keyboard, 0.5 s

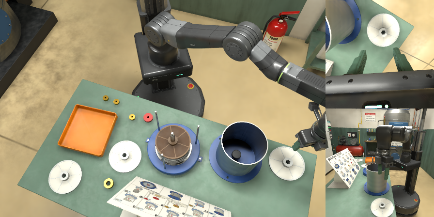R 451 936 311, 0 100 0, 98 0 19, 56. Base. Camera 1170, -5 89 45, 100 6 0

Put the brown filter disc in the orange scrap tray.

> a107 r75 w16 e1
